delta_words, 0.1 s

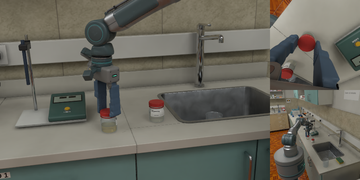R -114 326 915, -4 100 5, -69 -6 72, 50. Camera 1276, -1 28 96, 100 3 0

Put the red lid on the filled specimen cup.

R right 9 down 5 away 5 tipaway 1 cw 25 tipleft 1 close 13
